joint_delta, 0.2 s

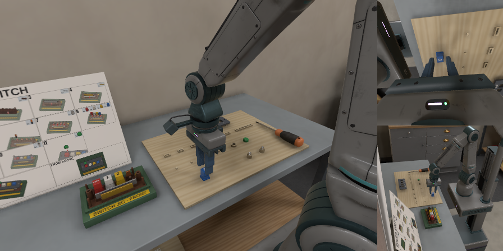R joints -24 1 -15 137 0 42 -81, 368 49 904, 0 0 -100, 100 0 0, 30. Torso joints 431. Camera 14 280 1270, 77 -41 -49, -49 -87 -4

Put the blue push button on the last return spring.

R502513500511508472496500
